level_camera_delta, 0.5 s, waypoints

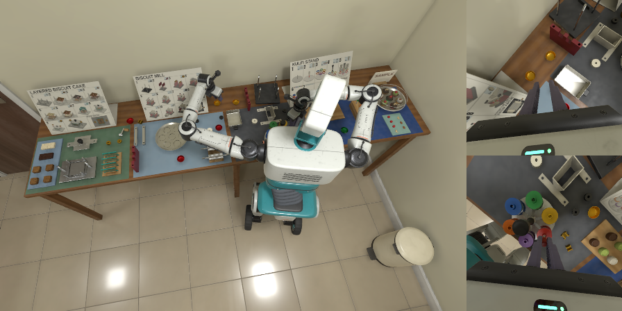R 331 1225 818, -1 100 1, 71 1 70, 12. L -113 1211 1015, 21 93 31, 83 0 -56, 26. Base. Camera 2175, -1 89 45, 100 2 0

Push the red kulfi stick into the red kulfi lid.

R500525500500500500488 B500500500
